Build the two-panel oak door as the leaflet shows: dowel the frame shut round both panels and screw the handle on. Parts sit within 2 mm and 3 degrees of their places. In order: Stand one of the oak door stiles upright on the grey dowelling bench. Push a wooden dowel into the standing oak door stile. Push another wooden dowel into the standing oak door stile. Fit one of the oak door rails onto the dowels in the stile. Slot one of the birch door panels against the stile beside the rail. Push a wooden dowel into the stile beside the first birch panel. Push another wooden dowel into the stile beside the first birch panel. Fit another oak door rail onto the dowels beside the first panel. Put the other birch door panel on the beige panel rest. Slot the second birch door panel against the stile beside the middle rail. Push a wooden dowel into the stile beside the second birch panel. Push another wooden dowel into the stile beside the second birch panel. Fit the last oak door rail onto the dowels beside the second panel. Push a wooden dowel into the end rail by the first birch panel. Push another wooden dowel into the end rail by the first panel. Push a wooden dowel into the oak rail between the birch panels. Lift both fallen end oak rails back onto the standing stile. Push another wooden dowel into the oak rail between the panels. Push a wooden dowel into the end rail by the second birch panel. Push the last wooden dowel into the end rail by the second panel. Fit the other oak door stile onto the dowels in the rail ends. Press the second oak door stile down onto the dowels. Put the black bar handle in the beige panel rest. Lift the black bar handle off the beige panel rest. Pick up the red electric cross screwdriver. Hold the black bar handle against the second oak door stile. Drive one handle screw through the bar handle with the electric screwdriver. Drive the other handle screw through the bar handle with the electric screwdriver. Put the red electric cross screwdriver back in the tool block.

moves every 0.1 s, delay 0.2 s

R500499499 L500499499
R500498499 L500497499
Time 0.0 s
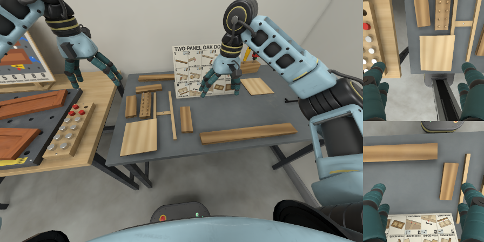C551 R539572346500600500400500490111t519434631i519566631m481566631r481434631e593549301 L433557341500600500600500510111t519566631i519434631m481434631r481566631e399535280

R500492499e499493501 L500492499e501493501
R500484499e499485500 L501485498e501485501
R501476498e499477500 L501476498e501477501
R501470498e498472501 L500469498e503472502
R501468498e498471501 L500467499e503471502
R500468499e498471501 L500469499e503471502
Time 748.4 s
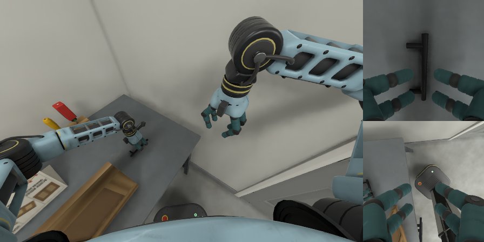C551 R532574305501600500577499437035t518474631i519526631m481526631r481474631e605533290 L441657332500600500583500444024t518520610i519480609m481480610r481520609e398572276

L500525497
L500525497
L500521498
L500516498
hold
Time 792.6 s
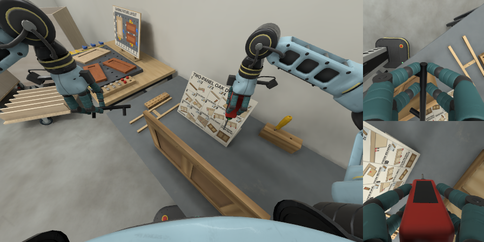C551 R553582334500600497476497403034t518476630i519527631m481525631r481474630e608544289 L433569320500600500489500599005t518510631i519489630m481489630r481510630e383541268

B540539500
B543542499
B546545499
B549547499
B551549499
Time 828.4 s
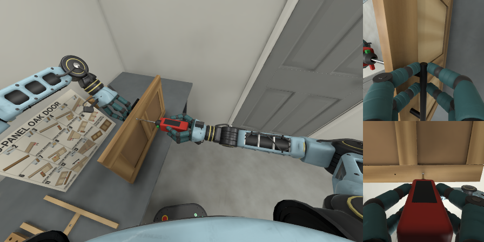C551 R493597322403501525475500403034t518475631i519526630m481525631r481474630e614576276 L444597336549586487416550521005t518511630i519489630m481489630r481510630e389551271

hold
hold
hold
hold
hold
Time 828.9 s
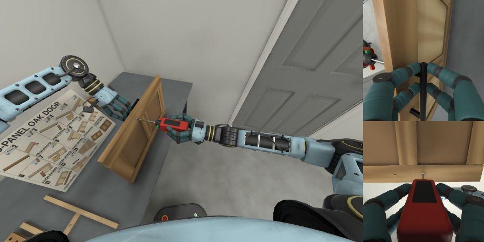C551 R493597322403501525475500403034t518475631i519526630m481525631r481474630e614576276 L444597336549586487416550521005t518511630i519489630m481489630r481510630e389551271

hold
hold
hold
hold
hold
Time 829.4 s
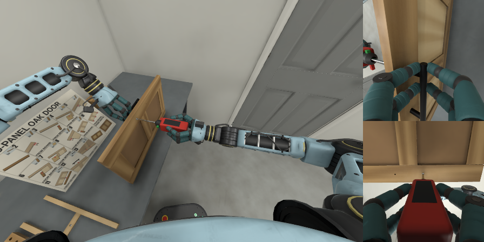C551 R493597322403501525475500403034t518475631i519526630m481525631r481474630e614576277 L444597336549586487416550521005t518510630i519489630m481489630r481510630e389551271

hold
hold
hold
R497499499
hold
R496499499
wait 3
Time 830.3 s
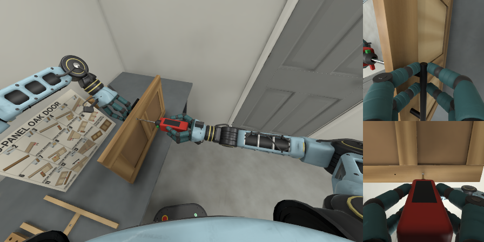C551 R493597322403501525475500403034t518475631i519526630m481525631r481474630e613576277 L443597336549586487416550521004t518511630i519490630m481489630r481510630e389551272

R497498499
hold
hold
hold
hold
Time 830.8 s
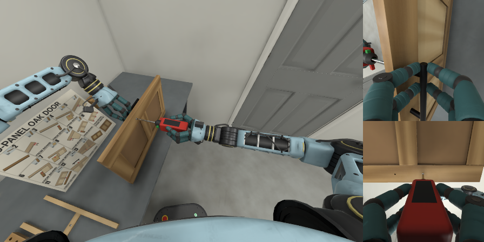C551 R493597322403501525475500403034t518475631i519526630m481525631r481474630e613576277 L443597336549586487416550521004t518511630i519490630m481489630r481510630e389551271

hold
hold
hold
hold
hold
hold
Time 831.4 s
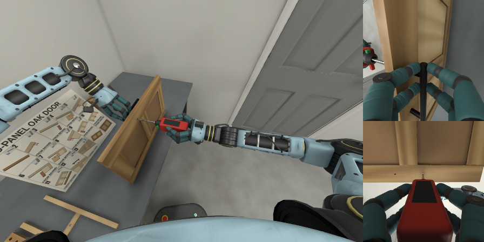C551 R493597322403501525475500403034t518475631i519526630m481525631r481474630e613576277 L443597336549586487416550521004t518511630i519490630m481489630r481510630e389551271

hold
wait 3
Lt501475485i500536475m500536474
hold
hold
L503499498
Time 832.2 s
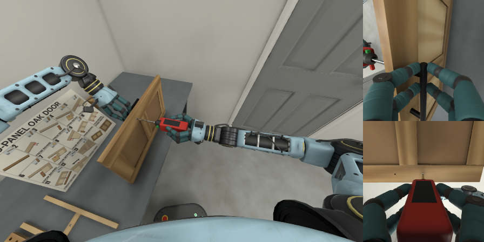C551 R493597322403501525475500403034t518475631i519526630m481525631r481474630e613576277 L443597336549586487416550521005t519511630i519489630m481489630r481510630e389551271

L502499498
R498498498 L501499498
R500498498 L501499498
R502498498
R504499497
R505499497
R508499496
R516499494
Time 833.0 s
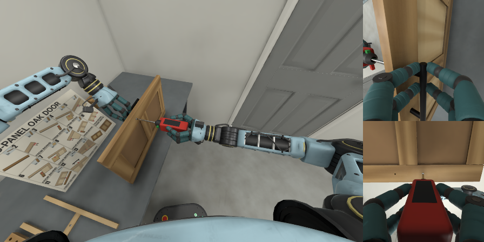C551 R493597322403501525475500403034t518475631i519526630m481525631r481474630e614575276 L443597336549586487416551521005t519510630i519489630m481489630r481510630e389551271

R526499492
R533499490
R533498490
R524499492
hold
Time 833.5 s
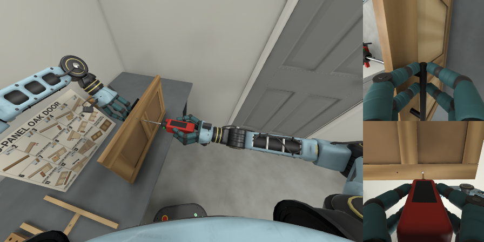C551 R501597319403501525475500403034t518475631i519526630m481525631r481474630e619571271 L443597336549586487416551521005t519510630i519489630m481489630r481510630e389551271

hold
L499499499
R500499499
hold
hold
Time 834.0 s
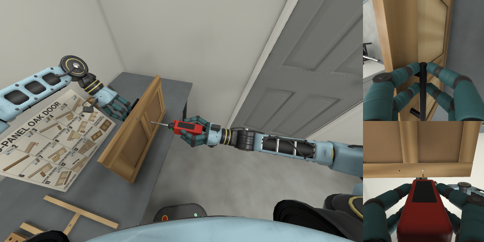C551 R507597318403501525475500403034t518475631i519526630m481525631r481474630e621567268 L443597336549586487416551521005t519510630i519489630m481489630r481510630e389551271

Lt500487494i500521489m500521489r500477487
Lt499500500i500501500m500499500r500499500
Lt500502500i500498500m500498500r500502500
Lt500504500i500496500m500496500r500504500
hold
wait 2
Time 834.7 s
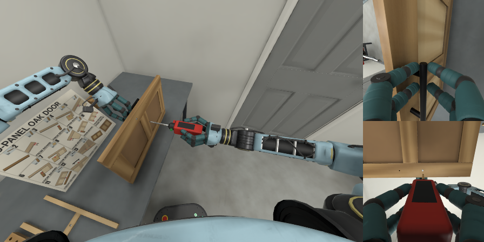C551 R507597318403501524476500403034t518475631i519526630m481525631r481474630e621567268 L443597336549586487416551521013t519514630i519485631m481485631r481514630e389551272

hold
Lt500502500i500499500m500499500r500501500
Lr500502500
Li500499500m500499500
Lt500501501r500502501
Li500499500
hold
hold
Lm500499500
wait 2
R508476497
R516453496 L498498499
R523438497499500496500 L496494499
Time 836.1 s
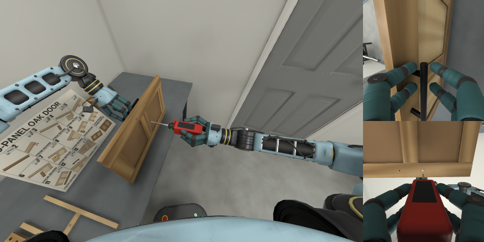C551 R507597318403501524476500403034t518475631i519526630m481525631r481474630e621567268 L443597336549586487416551521018t519517631i519483631m481482631r481518631e389551272

R525438499498499492500 L493488500
R526446504497499486500 L488480501
R526456509496499481500 L484473503
R527463512495500475500 L478458504
R529467513493500469500 L472441506
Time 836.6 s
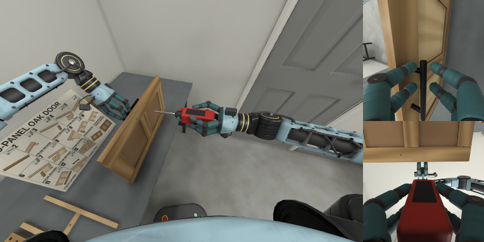C551 R515576318403509523477500403034t518475631i519526630m481525631r481474630e627554258 L441593337549586487417551522018t519517631i519483631m481482631r481518631e389550272

R532468513492501465500 L475443505
R533468512492502463500 L484462502
R533467513492502463500
R532466514492502463500e482478545
R531466515492501464500e475470549
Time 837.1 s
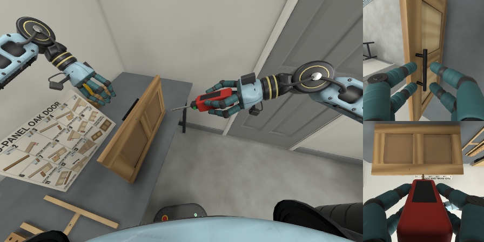C551 R528563322416551518478500402034t518475631i519526630m481525631r481474630e627549258 L432574339549586487417551521018t519517631i519483631m481482631r481518631e390544273

R530466515492500463500
R529467514491500463500
R529468513491500463500 L500499498
R528469513492500463500e459459533
R527470513492499464500e458452522
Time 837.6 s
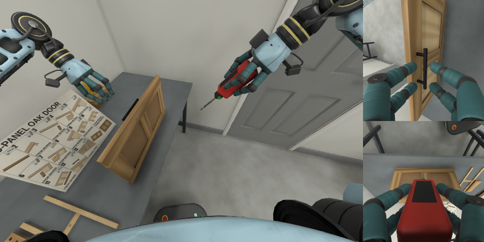C551 R542550328454588510477499403034t518475631i519526630m481525631r481474630e617538276 L431573339549586487416550521018t519517631i519483631m481482631r481518631e390543273

R522475510493499470500e465452509
R514482505496500481500e477466502
Re489483499
hold
hold
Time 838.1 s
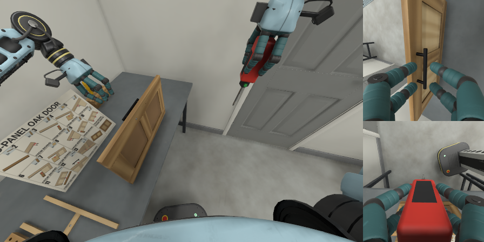C551 R554540333497600498478498403034t518475631i519526630m481525631r481474630e603520285 L431573339549586487416551521018t519517631i519483631m481482631r481518631e391543272

R501499499
hold
hold
B500500502
B499498508
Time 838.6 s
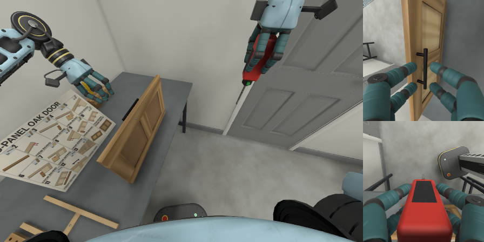C551 R554540333500600498477499403034t518475631i519526630m481525631r481474630e602519285 L431573339549586487416551521018t519517631i519483631m481482631r481518631e391543272

B498496518
B497495528
B497493537
B496491546
B495490554
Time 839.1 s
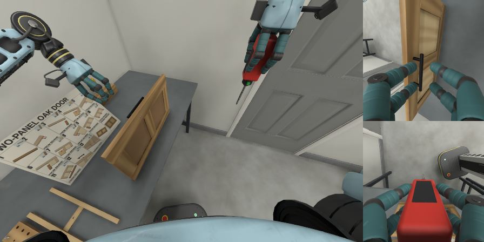C551 R554540333500600498477499403034t518475631i519526630m481525631r481474630e603519283 L431573339549586487416550521018t519517631i519483631m481482631r481518631e391543274

B494489561
R500499498 B494487567
B494486573
B494485577
B493485580
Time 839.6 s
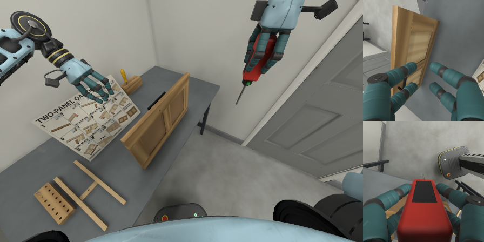C551 R554540333500600499477499403034t518475631i519526630m481525631r481474630e603519285 L431573339549586487416551521018t519517631i519483631m481482631r481518631e391543273

B493484582
B493484583
B493484583
B493485582
B493485579
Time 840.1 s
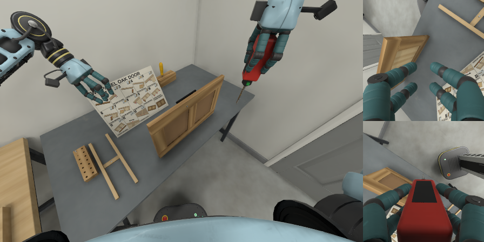C551 R554540333500600498477498403034t518475631i519526630m481525631r481474630e602519285 L431573339549586487416551521018t519517631i519483631m481482631r481518631e391543273

B494486576
B494486571
B494488565
B495489558
B496491550
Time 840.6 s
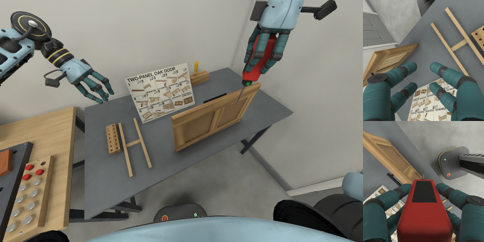C551 R554540333500600498477498403034t518475631i519526630m481525631r481474630e602519285 L431573339549586487416551521018t519517631i519483631m481482631r481518631e391543272

B496492542
B496494533
B498495524
B499497514
B500499507
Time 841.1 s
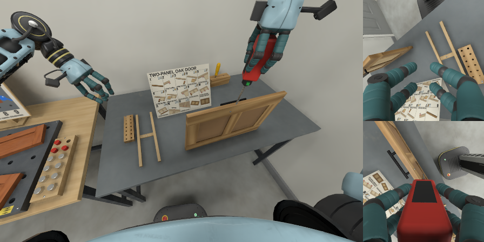C551 R554540333500600498477499403034t518475631i519526630m481525631r481474630e602519285 L431573339549586487416551521018t519517631i519483631m481482631r481518631e391543273

B501499507
B503498514
B505496524
B508494534
B510492544
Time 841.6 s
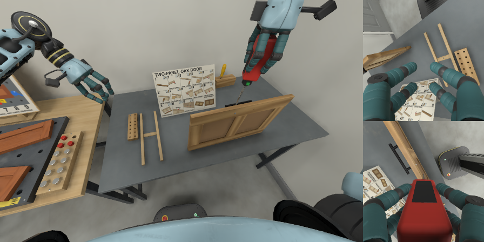C551 R554540333500600499477499403034t518475631i519526630m481525631r481474630e602519285 L431573339549586487416551522018t519517631i519483631m481482631r481518631e390543273

B512492552
B514491559
B515490565
B516489571
B518488576
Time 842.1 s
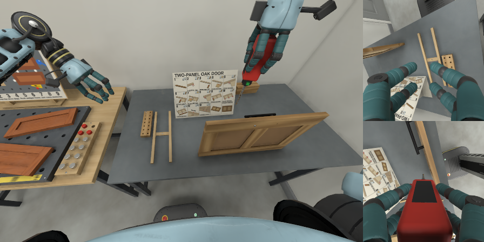C551 R554540333500600498477498403034t518475631i519526630m481525631r481474630e602519285 L431573339549586487416551521018t519517631i519483631m481482631r481518631e390543273

B519487580
B519487582
B519487583
B519488583
B519488582
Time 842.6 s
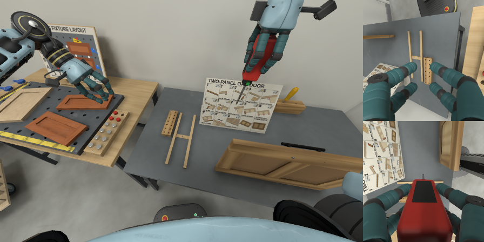C551 R554540333500600498477498403034t518475631i519526630m481525631r481474630e603519280 L431573339549586487416551521018t519517631i519483631m481482631r481518631e391543275

B519488579
B518488576
B516489571
B515490565
B514491559
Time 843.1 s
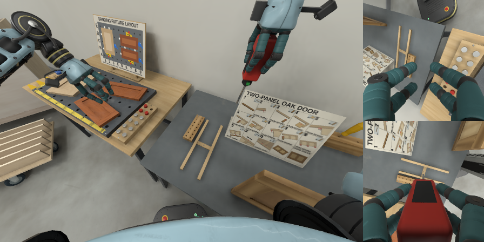C551 R554540333500600498477498403034t518475631i519526630m481525631r481474630e604519281 L431573339549586487416551521018t519517631i519483631m481482631r481518631e391543274

B512491552
B509493543
B507494534
B506496525
B504497516
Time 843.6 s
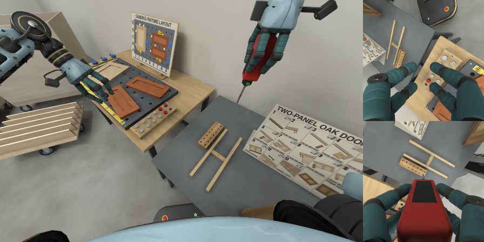C551 R554540333500600498477498403034t518475631i519526630m481525631r481474630e603519283 L431573339549586487416551521018t519517631i519483631m481482631r481518631e391543273

hold
hold
hold
hold
hold
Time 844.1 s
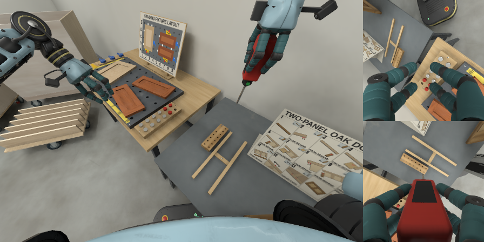C551 R554540333500600499477499403034t518475631i519526630m481525631r481474630e602519285 L431573339549586487416551521018t519517631i519483631m481482631r481518631e390543272

hold
R505522512e502501498
R511545524500499500500e505505499
R517564533e506513503
R519569537e505520508
R519571538501499500500e502524512
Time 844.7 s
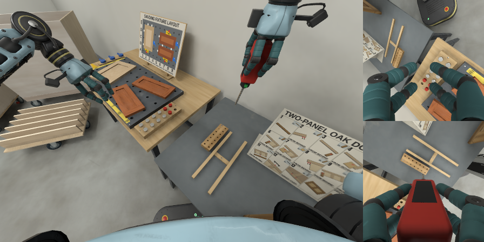C551 R556546337500600498477498403034t518475631i519526630m481525631r481474630e603519284 L431573339549586487416551522018t519517631i519483631m481482631r481518631e391543273

R518571537501498500500e498525515
R517570537
R517570536
R516570534501499500500
R515569531
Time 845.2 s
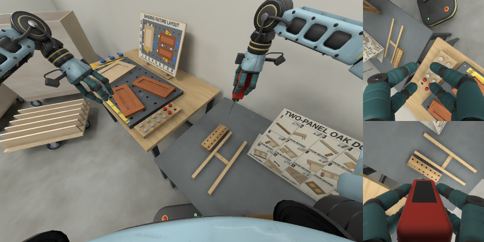C551 R564579354500600497480497402034t518475631i519526630m481525631r481474630e603531290 L431573339549586487416550521018t519517631i519483631m481482631r481518631e390543272

R512566524
R508560516502499500500
R505541507
R502521502
hold
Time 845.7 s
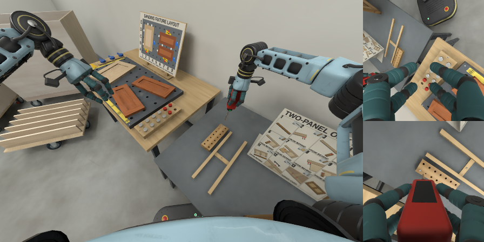C551 R569605365500600497481497402034t518475631i519526630m481525631r481474630e599540296 L431573339549586487416550521018t519517631i519483631m481482631r481518631e390543272

hold
hold
hold
R498506500500500499500
R497513501
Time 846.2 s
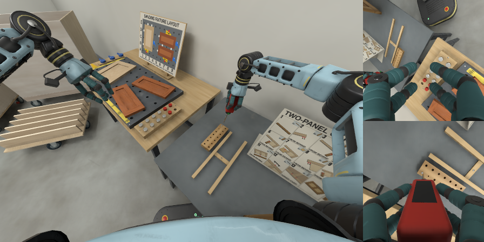C551 R569610366500600498481498402034t518475631i519526630m481525631r481474630e599542297 L431573339549586487416551521018t519517631i519483631m481482631r481518631e390543272

R496517501
R498517500501500499500
R498512499
R499508498
R500505498
